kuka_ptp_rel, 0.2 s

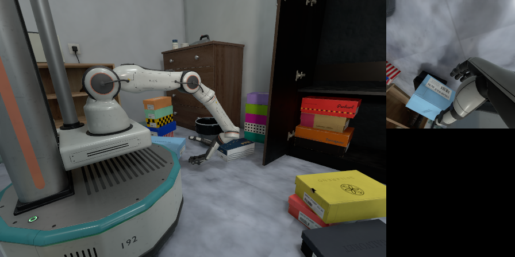R joints 8 86 57 -115 -99 -125, 545 131 138, -62 79 1, 0 1 -100, 128, tips 21 -8 176, 30 141 178, 6 141 178, -18 141 172, -38 136 151. Torso joints 6. Base. Camera -60 -726 614, 56 77 -31, 80 -60 -4

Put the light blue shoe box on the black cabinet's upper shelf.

PTP_REL {A1 -0.45, A2 -0.63, A3 1.77, A4 -0.52, A5 1.49, A6 -1.10}
GRIP(127.5)
